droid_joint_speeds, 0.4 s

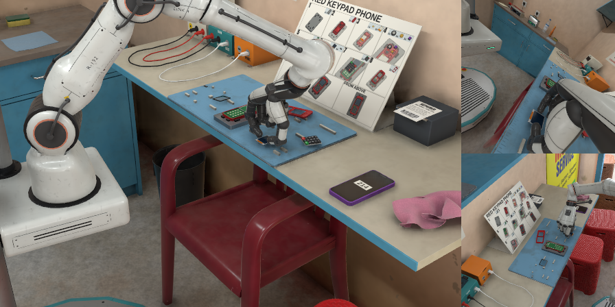R joints 19 31 88 -1 101 -158, 569 -72 13, -5 -2 -100, -16 99 -1, 15, tips 24 39 155, 24 90 157, 9 61 96, -14 57 86, -30 57 77. Torso joints 449. Base. Camera -131 -1332 791, 37 79 -49, 90 -44 -2

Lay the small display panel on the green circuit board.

[-0.01, -0.06, -0.05, -0.06, 0.13, 0.00, 1.00, 0.000, 0.000, 0.000, 0.000, 0.000, 0.000, 0.000, 0.001, -0.002, -0.002, 0.004, -0.004, 0.000, 0.000, 0.000, 0.000, 0.000, 0.000, 0.000]
